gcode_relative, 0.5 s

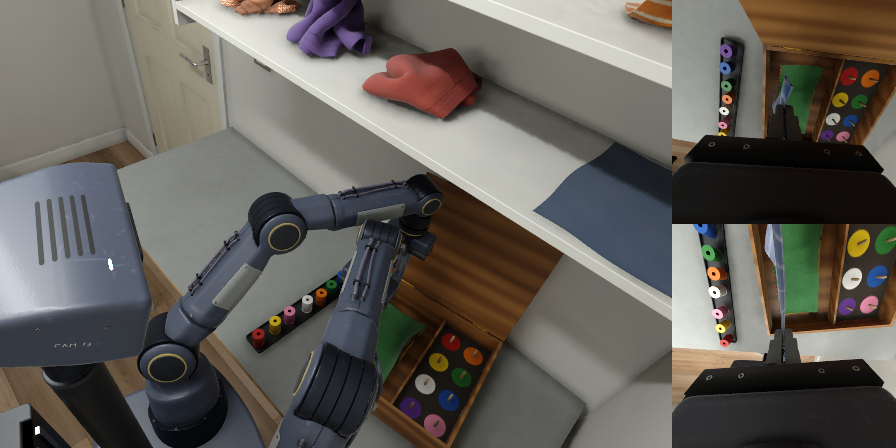R 455 112 1039, 0 -1 -100, 43 -90 1, 2. L 607 186 1038, 0 -1 -100, 45 -89 1, 2. Base. Camera 77 -299 1835, 40 59 -70, 88 -47 10

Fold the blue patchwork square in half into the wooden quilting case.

T1 G91 G1 X-0.1 Y0.5 Z-0.4 A0.0 B0.0 C0.0 S3.0
T2 G91 G1 X-0.2 Y0.3 Z-0.5 A0.0 B0.0 C0.0 S3.0
